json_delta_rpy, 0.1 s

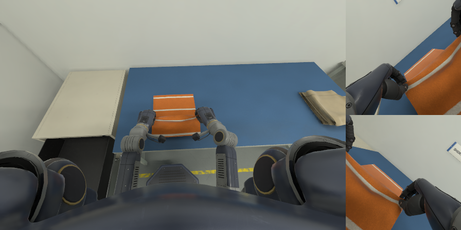R 411 -161 324, 39 9 -92, 90 17 40, 0, tips 17 45 121, 20 59 126, 4 53 124, -12 50 122, -28 51 109. L 408 90 325, 39 -8 -92, -90 17 -40, 0, tips 18 -47 121, 19 -60 126, 5 -55 125, -12 -50 122, -28 -52 109. Base. Head -3 60. Camera 97 -4 904, 50 -2 -87, -5 -100 0

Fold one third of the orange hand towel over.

{"right": {"position": {"x": 6.8, "y": -0.1, "z": -6.0}, "rotation": {"roll": -0.3, "pitch": 1.9, "yaw": -1.5}}, "left": {"position": {"x": 7.0, "y": -0.1, "z": -6.9}, "rotation": {"roll": 0.3, "pitch": 1.6, "yaw": 1.0}}}
